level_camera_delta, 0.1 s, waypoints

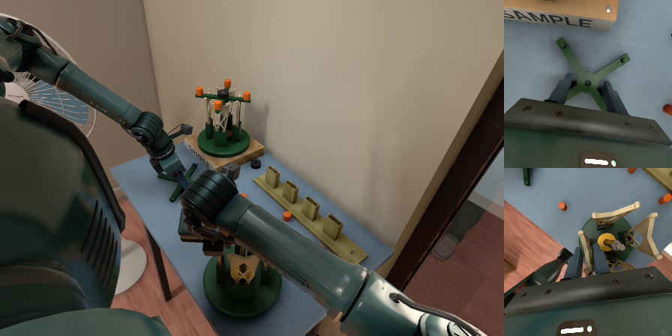R -41 487 363, 1 93 37, 100 0 -2, 20. L -173 614 671, 29 94 16, 50 0 -87, 56. Base. Camera 1430, 3 64 77, 100 -4 0

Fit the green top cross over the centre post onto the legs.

R500499500501499499500 L500500500499501501474 B500500500
